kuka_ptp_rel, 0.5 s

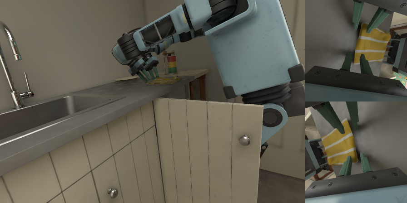R joints 108 11 -108 60 127 -85 -41, 498 -41 939, -45 21 -87, 88 -4 -47, 27. L joints 92 15 -77 62 106 -95 -40, 500 47 938, -46 -33 -83, -88 3 48, 24. Torso joints 467. Base. Camera -97 839 1064, 57 -78 -26, -82 -56 -12

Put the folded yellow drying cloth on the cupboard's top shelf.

R: PTP_REL {A1 6.64, A2 3.92, A3 -1.57, A4 8.95, A5 -3.47, A6 6.05, A7 1.33}
R: GRIP(29.7)
L: PTP_REL {A1 4.34, A2 4.83, A3 -0.58, A4 9.79, A5 -2.92, A6 5.22, A7 3.67}
L: GRIP(28.3)
SET_torso({t1 -1.1})
